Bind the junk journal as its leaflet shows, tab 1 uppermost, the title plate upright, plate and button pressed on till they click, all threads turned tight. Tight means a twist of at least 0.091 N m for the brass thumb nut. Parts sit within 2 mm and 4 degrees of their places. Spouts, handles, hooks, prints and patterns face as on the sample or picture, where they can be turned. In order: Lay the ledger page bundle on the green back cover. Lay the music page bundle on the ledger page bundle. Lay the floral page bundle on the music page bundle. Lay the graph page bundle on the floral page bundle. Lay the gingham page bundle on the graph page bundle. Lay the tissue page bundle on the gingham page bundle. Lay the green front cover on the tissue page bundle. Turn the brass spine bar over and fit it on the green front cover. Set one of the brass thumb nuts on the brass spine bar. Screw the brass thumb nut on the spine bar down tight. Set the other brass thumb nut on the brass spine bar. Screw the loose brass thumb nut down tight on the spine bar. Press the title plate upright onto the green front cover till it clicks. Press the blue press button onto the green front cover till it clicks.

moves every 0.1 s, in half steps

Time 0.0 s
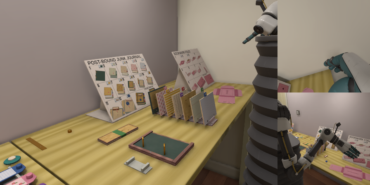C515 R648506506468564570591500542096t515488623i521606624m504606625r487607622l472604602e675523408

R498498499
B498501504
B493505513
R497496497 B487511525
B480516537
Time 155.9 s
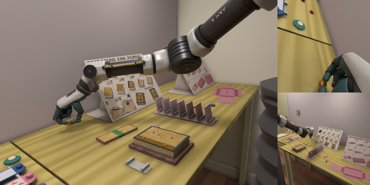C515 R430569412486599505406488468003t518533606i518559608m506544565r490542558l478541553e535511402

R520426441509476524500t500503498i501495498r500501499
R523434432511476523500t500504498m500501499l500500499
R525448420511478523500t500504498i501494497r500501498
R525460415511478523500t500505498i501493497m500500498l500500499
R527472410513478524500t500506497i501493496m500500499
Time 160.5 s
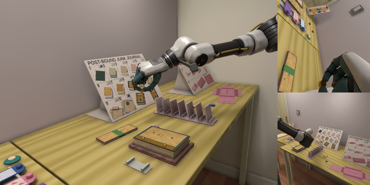C515 R498543417455586523417469454002t517534606i519558608m506544565r490543558l479541552e618499421

hold
R500498475501494492500
R500502449499490485500
R497510427497484478500i501495498
R498520421496480473500i500496498r500500499
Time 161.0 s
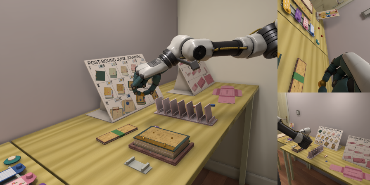C515 R498545407464591519417478448003t518533606i519558608m506544565r490542558l479541552e615504417

R496526418495478473500i500495498
R498532419495478473500t501504498m500501499r500501499
R498538421494478475500t501505497i501494497l500500499
R496542425492478474500t501506497m500501498r500501499
R496548431492478474500t501507497i502493496
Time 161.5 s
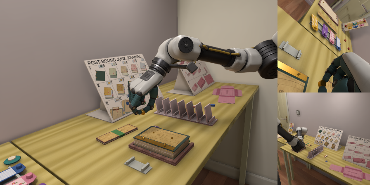C515 R498556387483598509426493433003t518534606i518558608m506545563r490543557l478541552e602518400

R499550436491476476500i502492496
R498542455491476476500t500506497i501493496r499500499
R498526474489478477500t501507497i501492496
R498512489493486485500
R500506494t500505498i501494497
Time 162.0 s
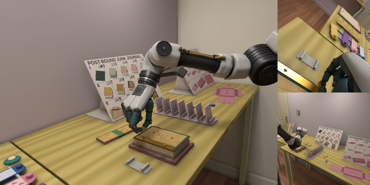C515 R497564378500600500438500422003t518533606i519558608m506545563r489543556l478541551e589520389

Rt500503499i500496498
R503496499500500500500m500499501r500500501
Rl500500501
Rm500499502
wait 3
R502498501
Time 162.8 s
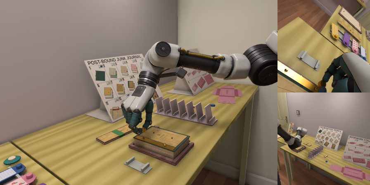C515 R497564378500600500438500422003t518533607i518558608m506544565r490543557l478541552e589520388

hold
hold
hold
R500506500
R501514503
R501516503
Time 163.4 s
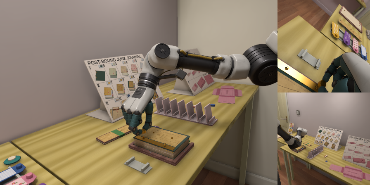C515 R497566379500600500438500422003t518533607i518558608m506544565r490543557l478541552e589520388

R502512501
R501508498
R501504498
R501504498
R503504499
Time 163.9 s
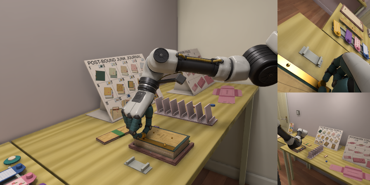C515 R497569379500600500438500422003t518533607i518558608m506544565r490543557l478541552e588521387

R503504499
R503502499
R501500496500506500500
R501498498500514500500
R503496499500524500500
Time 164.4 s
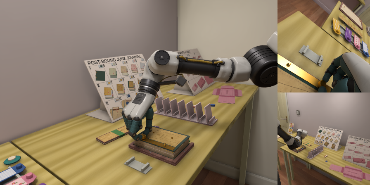C515 R497570379500600500436500423003t518533607i518558608m506544565r490543557l478541552e590521387

R503496499500536500500t500504498i501495498l501500500
R503498499500556500500i501496498
R504498501500574500500
R504498501500582500500i501496498
R504498499502586501500t501505498i501494497m500501499
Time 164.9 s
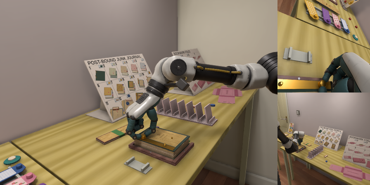C515 R498570380500600499409500459003t518533607i519558608m506544565r490543557l478541552e599527382

R504498499502586501500t501506497m500501498r500500499l500500499
R504498499500586500500t501507497i501493496
R504498499501586498500i501492496
R504498499501586498500
R505498498503586499500t501508496
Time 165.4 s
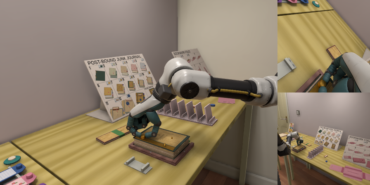C515 R499570380500600499408500539003t517533607i518557608m506545563r490543556l478541551e601532365

R505498498503588499500
R505498498501588498500
R503498497501586498500
R503498497501586498500
R504498495501586498500
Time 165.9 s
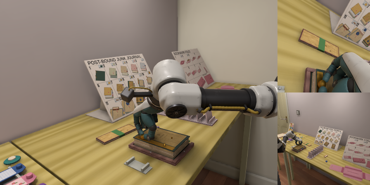C515 R500570380500600499460500592003t517533607i518557608m506545563r490543556l478541551e590530351

R504498495501586498500
R504498495501586498500
R502498494501586498500
R502498494500584500500
R502498494500584500500
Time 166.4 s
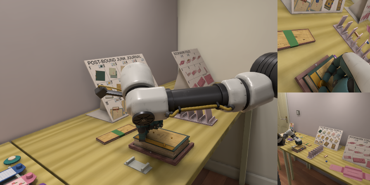C515 R500571379500600500526500597003t517533606i518558608m506545563r490543556l478541551e572520347

R502498494498586499500
R501498496498584499500t501507496i501493496r500501499
R501498496498578499500t501508496
R501496496500552500500i502492496
R503496499500524500500
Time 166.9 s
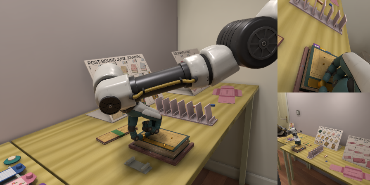C515 R500571378500600500584500554003t517534606i518558608m506545563r490543556l478541551e554502349

Rt501505497i501494497m500500499
hold
hold
Rt501503499i501497499
Rt500501500i500499500
Rt500498500i500502500
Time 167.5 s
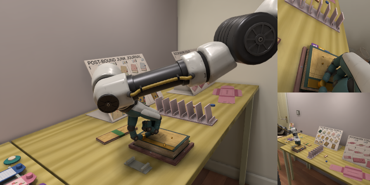C515 R500570378500600500585500552003t517533607i518558608m506545562r490543556l478541551e553501350

Rt500496500i500504500
Rt500493500i500508500m500500502r500499501l500499501
Rt500493501i499507500m500499506r500500503l500499504
Rt500498500r500499504l500499503
Rm500500506r500497505l501499506
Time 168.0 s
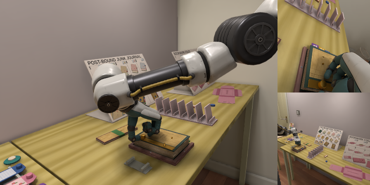C515 R500571378500600500585500552015t517525607i518566608m506544567r490543559l478540554e554501350

Rm500500506r500498506l501499504
R503494497r500500503l501499504
Rm500499503r500500502
Rr500500502
R503496499m500500501
hold
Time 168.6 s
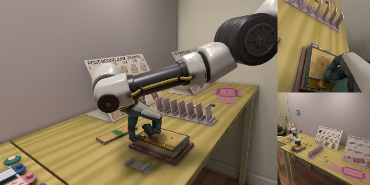C515 R500570378500600500585500552013t517527607i517567608m506543574r490541565l479539559e554501350

hold
R499496502
R497498503
hold
R500498500500498500500
R503496499500496500500
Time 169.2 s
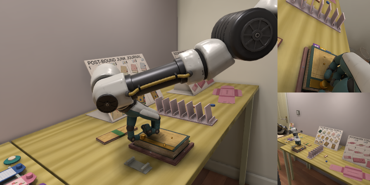C515 R499571379500600500585500553013t517527607i517567608m506544574r490541565l479539559e552499350

R503494499500494500500
R503494497500490500500
R503494499500482500500
R503496499500464500500
R503496499500446500500
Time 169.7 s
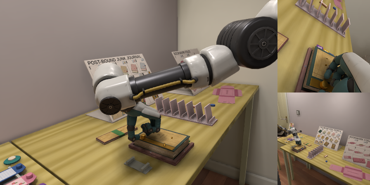C515 R499570379500600500579500561013t517527607i517567608m506544574r490541565l479539559e556505349

R504496499499424502500
R504496499499404502500
R504496499502392501500
R502496501502390501500
R500498500502390501500
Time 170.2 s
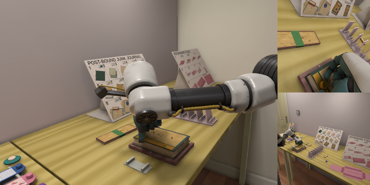C515 R499570379501600499505501600013t517527607i517567608m506544574r490541565l479539559e578524348

R500496500499390502500
R500496500499388502500
R500496500499388502500
R501496498500390500500
R499496497500390500500
